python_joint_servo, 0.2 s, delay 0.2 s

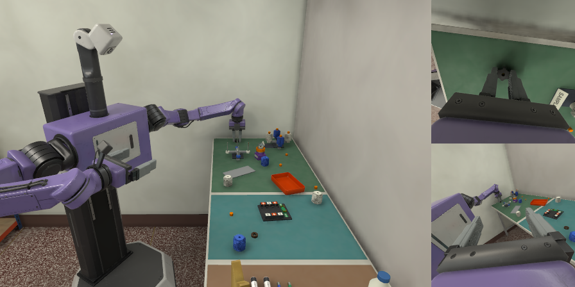R joints 151 87 36 132 13 -57 120, 363 -122 307, -3 100 -7, 99 2 -12, 94. L joints 136 116 63 68 23 118 32, 219 782 21, -3 6 -100, 89 45 0, 26. Torso joints 571. Camera 948 -638 667, -49 78 -39, 85 52 -1
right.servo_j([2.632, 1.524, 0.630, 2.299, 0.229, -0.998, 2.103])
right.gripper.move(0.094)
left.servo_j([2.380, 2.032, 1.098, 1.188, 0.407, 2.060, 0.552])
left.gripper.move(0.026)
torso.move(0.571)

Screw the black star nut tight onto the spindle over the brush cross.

right.servo_j([2.634, 1.533, 0.630, 2.301, 0.222, -1.003, 2.112])
left.servo_j([2.243, 1.982, 1.305, 1.254, 0.366, 2.302, 0.518])
left.gripper.move(0.016)
